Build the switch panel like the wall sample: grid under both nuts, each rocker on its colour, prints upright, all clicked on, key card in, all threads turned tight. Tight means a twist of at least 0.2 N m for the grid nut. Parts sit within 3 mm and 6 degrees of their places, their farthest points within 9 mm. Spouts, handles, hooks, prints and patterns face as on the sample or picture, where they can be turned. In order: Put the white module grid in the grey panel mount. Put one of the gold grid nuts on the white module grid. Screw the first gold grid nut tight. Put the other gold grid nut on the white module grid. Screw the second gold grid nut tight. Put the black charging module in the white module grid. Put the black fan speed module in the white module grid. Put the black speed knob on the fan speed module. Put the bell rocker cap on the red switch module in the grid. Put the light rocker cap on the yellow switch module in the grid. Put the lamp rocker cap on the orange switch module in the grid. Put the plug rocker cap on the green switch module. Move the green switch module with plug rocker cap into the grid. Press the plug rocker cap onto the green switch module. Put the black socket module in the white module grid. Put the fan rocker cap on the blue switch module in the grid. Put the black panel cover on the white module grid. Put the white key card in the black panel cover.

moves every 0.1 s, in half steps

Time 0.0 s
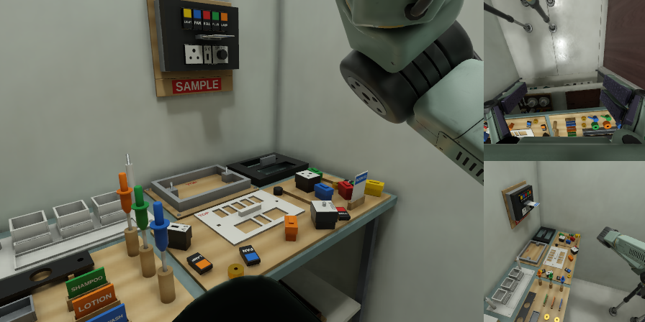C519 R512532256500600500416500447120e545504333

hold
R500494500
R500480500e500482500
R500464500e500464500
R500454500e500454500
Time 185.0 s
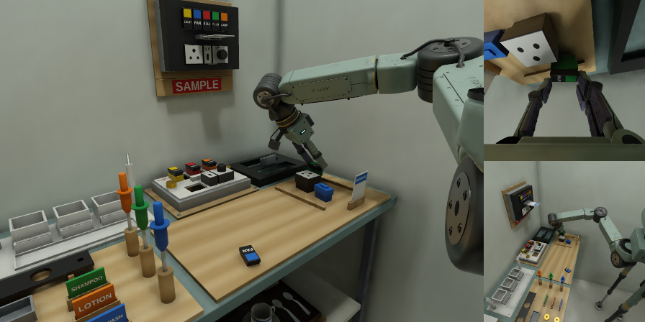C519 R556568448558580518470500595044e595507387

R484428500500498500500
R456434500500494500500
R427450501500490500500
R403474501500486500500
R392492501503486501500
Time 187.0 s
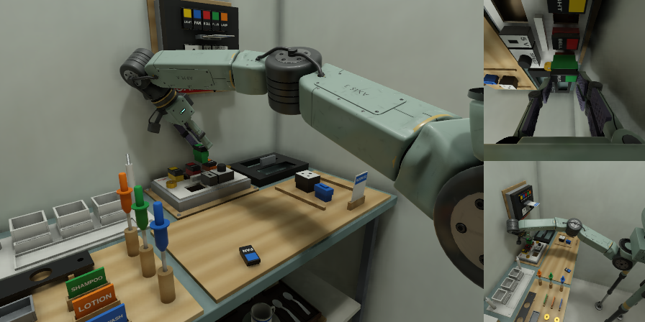C519 R474555449546580539436500576044e526511383

hold
hold
hold
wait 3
R500506500500502500500
R498514501
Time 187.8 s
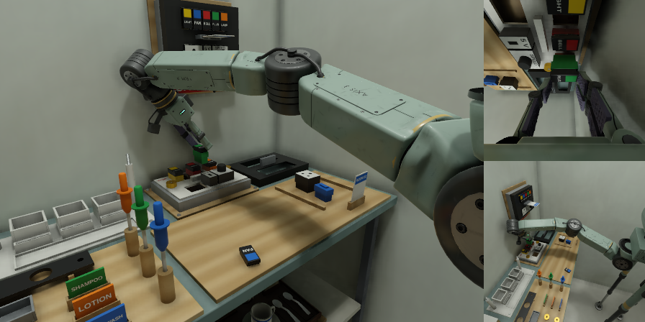C519 R474556449547580538436500577044e526511383

R498528501500502500500
R500534500
R501530502
R501520502
R500514500
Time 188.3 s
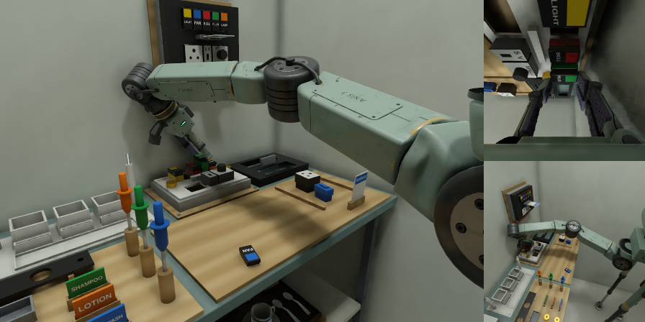C519 R474563449547580538437500577044e526514384

R499510498
R499508498
R500506500
hold
hold
R500500500
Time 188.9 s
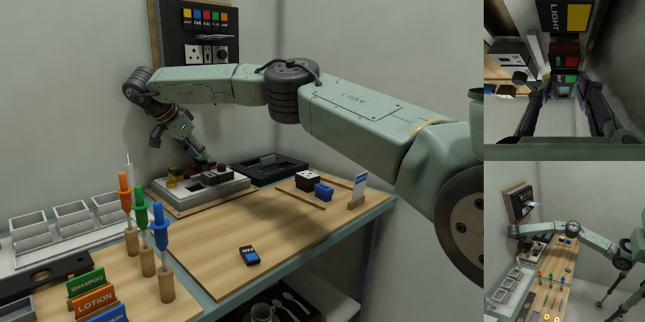C519 R474565449547580538437500577044e526515385

hold
R500502500
R500506500
R500512500
R500514500
R500516500
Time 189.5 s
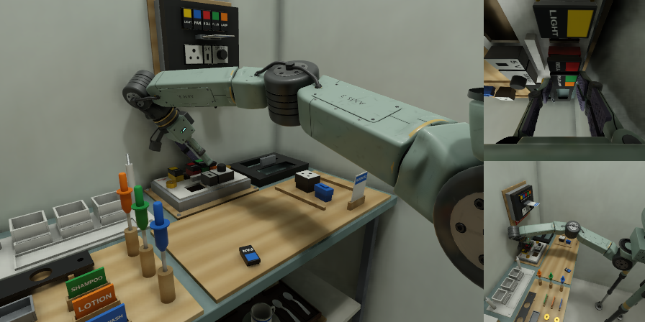C519 R474567449547580538437500577044e526516385

R500520500
R501528502497500499500
R501534502
R501540502496500500500
R501540502
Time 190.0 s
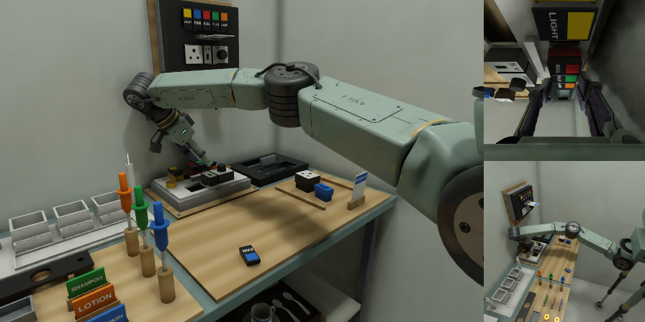C519 R474568449547580538437500578044e526517385

R501542502
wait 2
R501530502
R501518502497500499500
R500510500
R500504500
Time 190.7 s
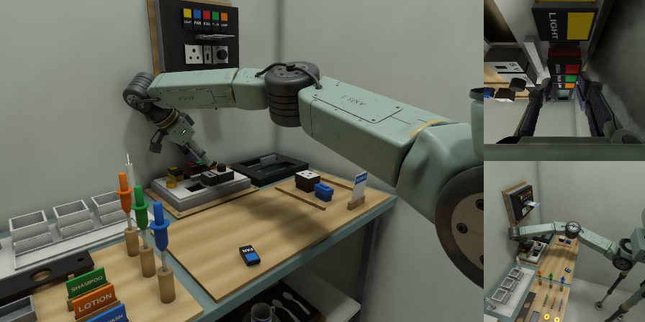C519 R474568449547580538437500578043e526517385

R500500500
R500498500499500498510
R500498500500500500506
R500498500500500500500
hold
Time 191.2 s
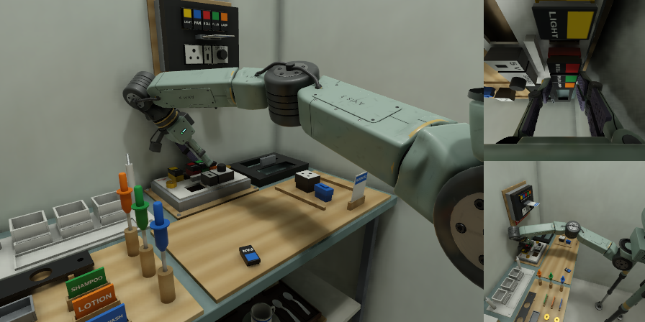C519 R474568449547580538437500578043e526517385

hold
hold
hold
hold
R500484500
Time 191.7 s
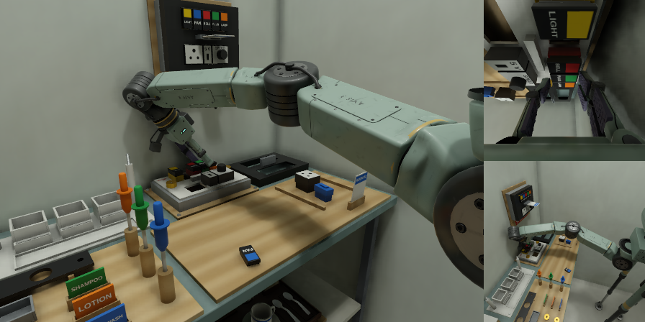C519 R474567449547580538437500578050e526517385

R502472499
R510476489
R520492479e534490515
R525500476500502500500
R524502477
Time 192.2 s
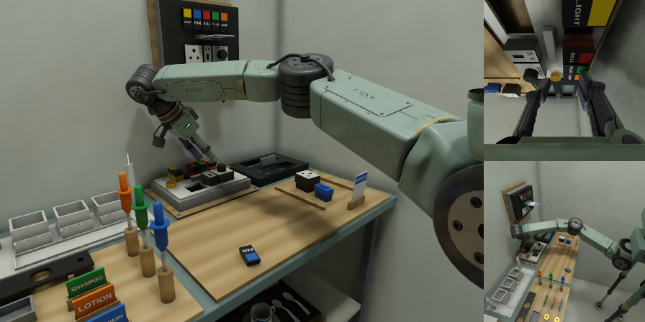C519 R478563445547580538437500578050e532513387

R515504486500502500500
R506510494
R500524500496500498500
R501534502492500495500
R501542502491500496500
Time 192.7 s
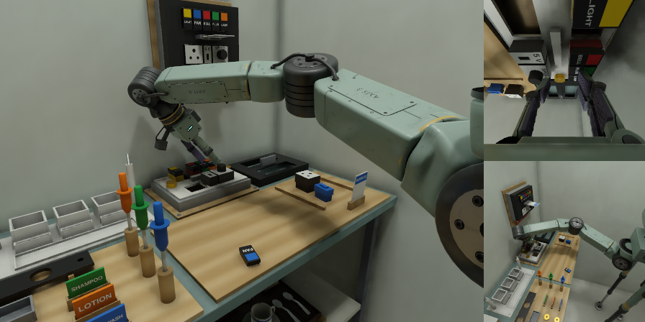C519 R480565444548579537438500578050e534513388

R501548502488500495500
R503550501
hold
hold
hold
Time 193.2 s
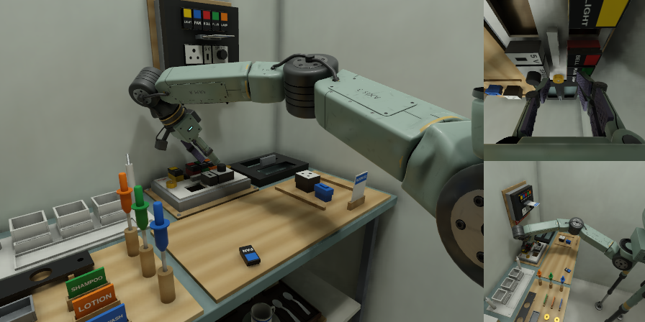C519 R479565445547580538438499578050e534514388

R504522495492500495500e499500498
R503498494499500498500
R503482494500500500500
R509470495501504502500
R531470489503518510500
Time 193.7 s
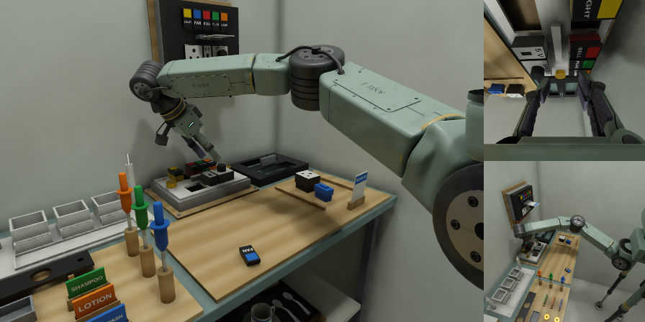C519 R481561443546580539440495580050e537510388

R559484482504536519507
R595494477499556522500
R621496473489572520500e596484513
R629498475483582519500e599484507
R626498477483586519500e602490503
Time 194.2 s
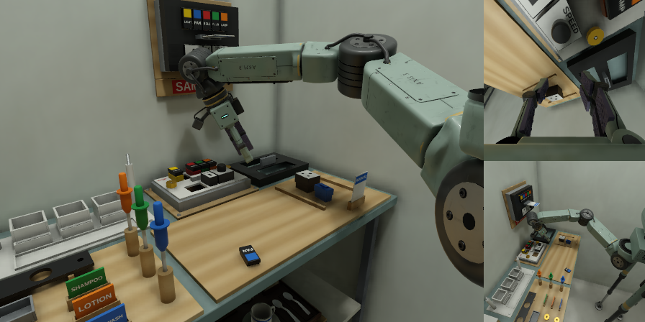C519 R509559437544590507496494600057e559505391

R624498483491588519500
R621500489495586519500
R616502497501588518500
R605506501505584516500
R590522503507574512500
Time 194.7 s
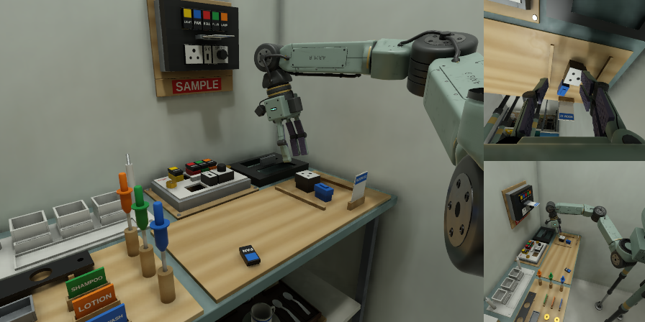C519 R539560435521596481569499573057e591505387

R568538504508558509500
R540538504506536506500
R518528503501516502500
R504514500500504500500
hold
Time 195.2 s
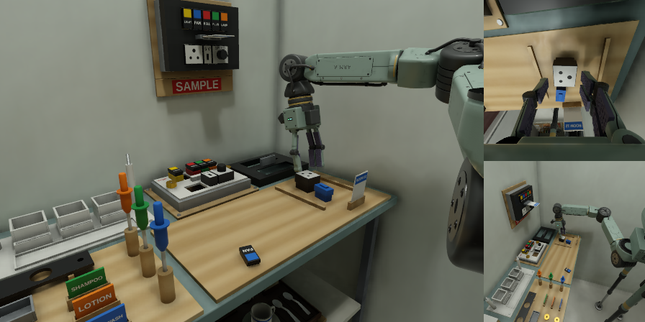C519 R546567435513597480584500555057e602508384

hold
hold
hold
R500512500
R500524500500502500500
R501530502
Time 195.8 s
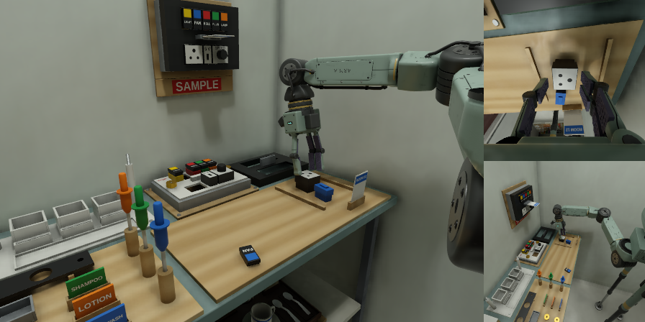C519 R547570435513597480584500554057e603509384

R500526500500502500500
R500514500
hold
hold
R499500498500500500479
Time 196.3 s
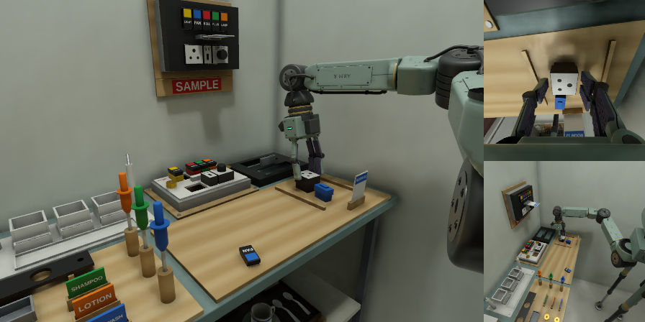C519 R547573436513597480584500554057e603511384

hold
R500500500
hold
hold
hold
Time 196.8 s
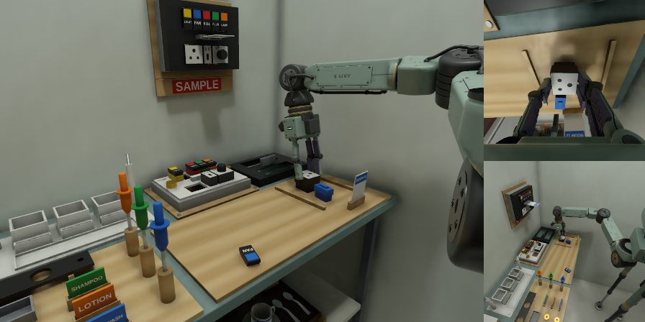C519 R547573435513597480584500554044e603511384

hold
hold
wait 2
R498486501500498500500
R493466500500494500500
R474438495500476500500
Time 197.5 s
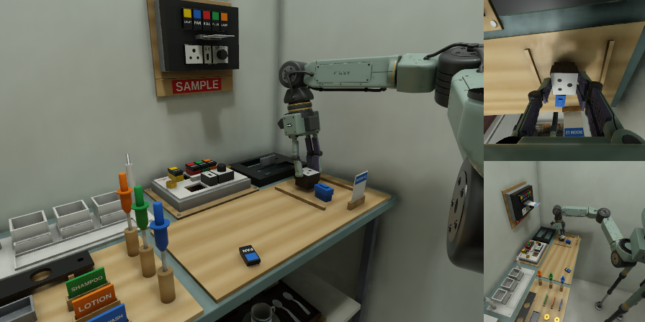C519 R546570436513597480583500556044e602509384

R450420490500454500500
R424422485502430499500
R403438481503410501500
R389466477503398501500
R392490478504398500500
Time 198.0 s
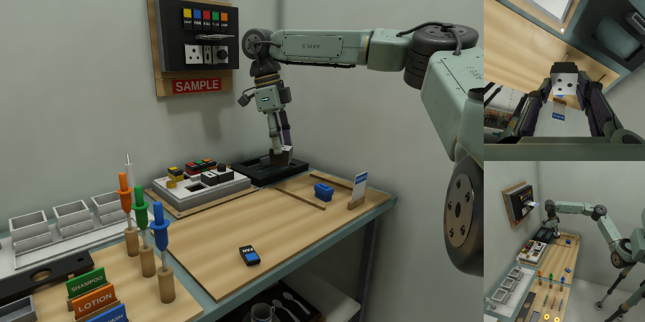C519 R525553431522597494529499596044e587502387

R394500477505398501500
R395500476506400503500
R394500477508402502500
R394500477510412501500
R393500479508446502500
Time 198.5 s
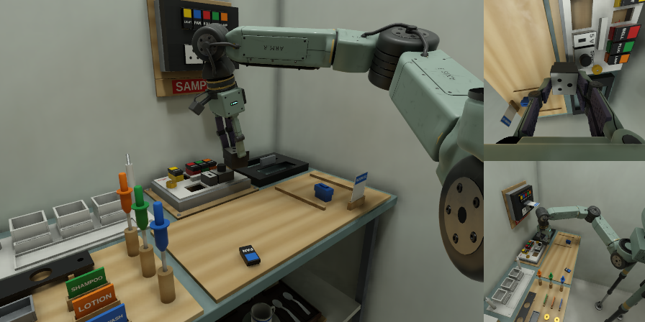C519 R496553425516597520442493581044e573502390

R396502480505480504500
R408510485497498499500
R423518487491502493500
R452522493490500492500
R477524497491500493500
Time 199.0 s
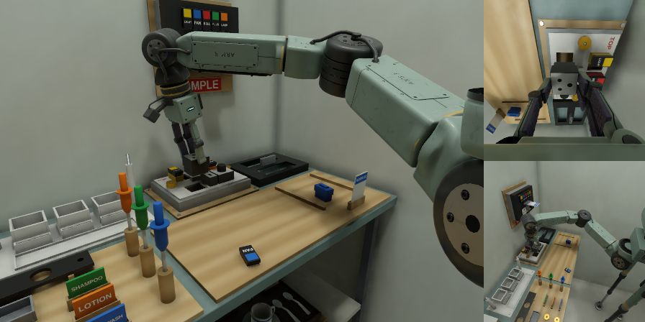C519 R473556421517597518435498576044e551505390

hold
R500504500
hold
hold
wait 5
R501506502500502500500
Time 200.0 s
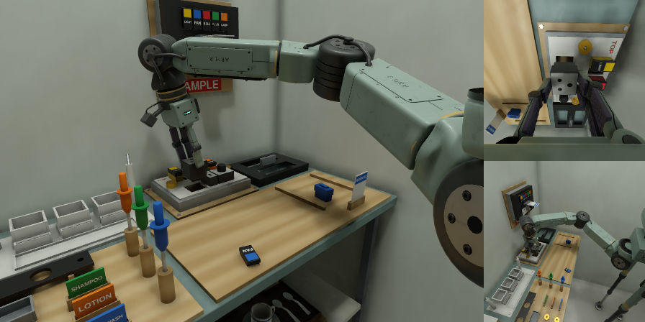C519 R473558421518597516436500577044e549507390

R501512502
R501524502
R500532500
R500528500
R500518500
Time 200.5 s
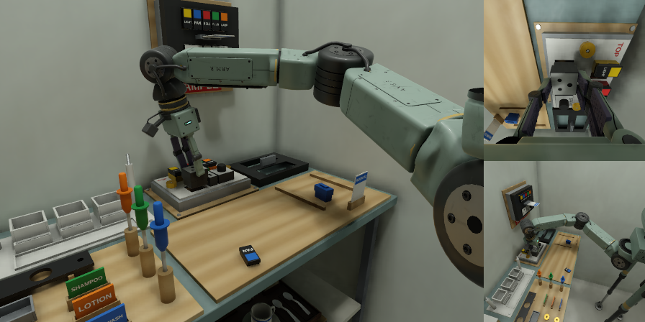C519 R473564421519597515436500577044e549509391

R500512500
R500510500
R500508500
R500506500
hold
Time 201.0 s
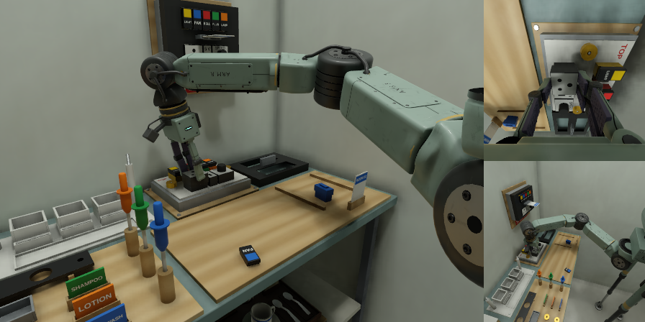C519 R473567421519597516436500577044e549511391

hold
hold
R500506500
R500512500
R500514500
R500514500
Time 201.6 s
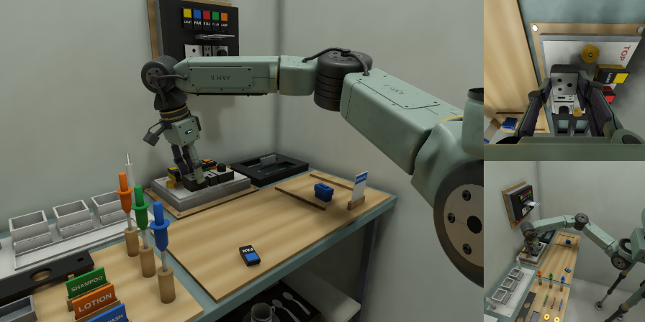C519 R473569421519597515436500577044e549512392

R500520500
R501526502497502499500
R501532502
R501536502
R501536502
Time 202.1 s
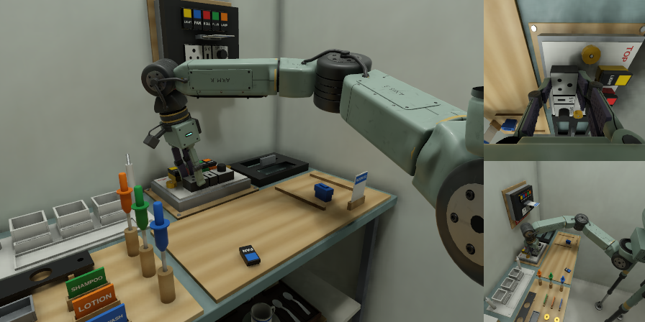C519 R473570422519597515437500578044e549513392

R501538502497500499500
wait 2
R501526502
R500516500
R500508500500500500500
R500504500
